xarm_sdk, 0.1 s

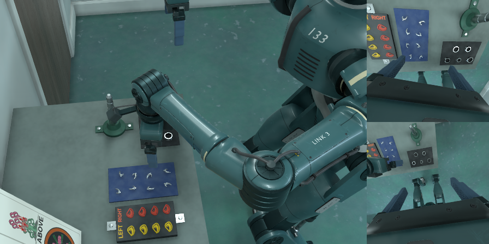R 406 -91 314, 0 0 -100, 0 -100 0, 110. L 485 89 112, -4 -10 -99, -27 -96 10, 110. Base. Camera 562 753 978, -14 -63 -77, -98 20 1
right.set_servo_cartesian([406.1, -91.0, 313.8, -180.0, 0.0, 0.0])
right.set_gripper_position(850)
left.set_servo_cartesian([485.3, 88.9, 111.8, 174.0, 0.4, -15.8])
left.set_gripper_position(850)
base.move(0.0, 0.0, 0.0)

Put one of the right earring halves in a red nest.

right.set_servo_cartesian([406.4, -91.2, 313.0, -180.0, 0.0, 0.0])
left.set_servo_cartesian([490.6, 90.1, 104.8, 177.5, 0.3, -19.2])
base.move(-0.1, 0.0, 0.0)
